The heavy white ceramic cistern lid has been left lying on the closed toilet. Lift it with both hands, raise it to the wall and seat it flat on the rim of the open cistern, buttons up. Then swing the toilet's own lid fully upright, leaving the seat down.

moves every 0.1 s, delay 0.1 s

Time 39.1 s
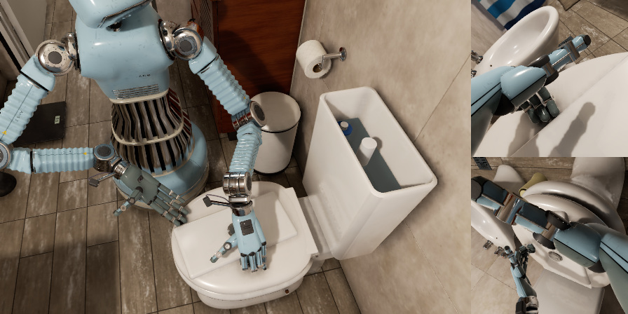C552 R450730384573445458549584475108t623535539i529704589m505719590r481706587l457676576e334693401 L509758356492597523469475592001t612407555i525391627m506389626r490384622l470348606e514713455

R500505464494507496500i500503495m507497507 L521501507500493500500
R504502464495505497500i500503494m502497506 L519501510500493500500
R507500465496502498500i501502495m497498504e512500492 L516501513500493500500
R509499465497500499500i500500499m493500500 L512501516500493500500
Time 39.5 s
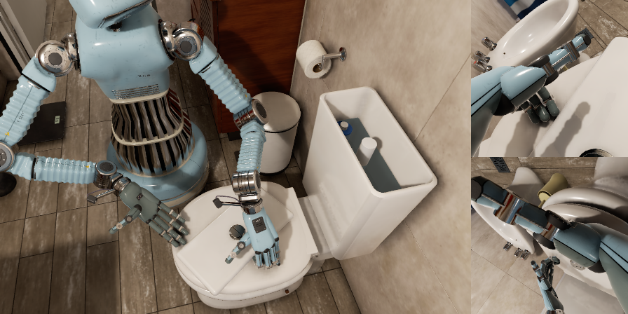C552 R450732367566438457552579467108t623535539i529707582m509717594r481706587l457676576e337695401 L519758359489597521458476588001t612407555i525391627m506389626r490384622l470348606e516713458

R511499466498498500500i501501498m491501497 L509501519500493499500
R512498466499496500500i501502495m493502494 L503501523500493500500i500505499
R513499467499496499500i501503494m498503494 L497502525500492500500i500507499
R512499469499495499500i500501498m506503494 L488502526501491500500i500508498
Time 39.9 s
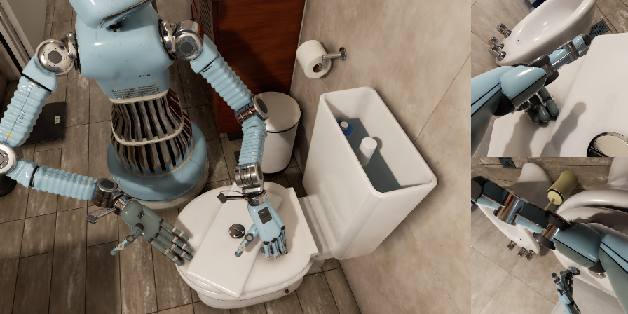C552 R454732354567438460554578469108t623535539i530707583m498718591r481706587l457676576e341694397 L523758366488597519449478583002t612407555i525389627m506389626r490384622l470348606e517715464

R508500471499494499500m511502497e513498493 L479502525501490501500i499509498
R500501475499495499500i500500501m511500499e509493491 L471501520500489501500
R493501479499495500500m511499502r499499501e506487490 L467500514500490500500
R485501482500494500500i500499501m504498503r498498503e502481489 L462501506500491500500i500506499
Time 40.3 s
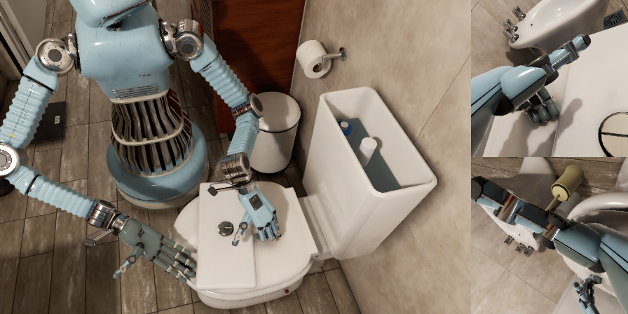C552 R457731342570437466557578473108t623535539i530707581m507719589r481707586l457676576e345692394 L517758376486598516435479573000t612407555i524393626m506389626r489384622l470348606e512720471

R479499485500494499500i500498503m497499503r497498504e500477489 L459501501500491501500
R473499487500494499500i499497504m493500501r496497506 L458500496500491502500
R470498489500494499500r495497506 L459500492500491501500
R469499490500494499500i500499502m497500500 L460500490500491501500e473506475
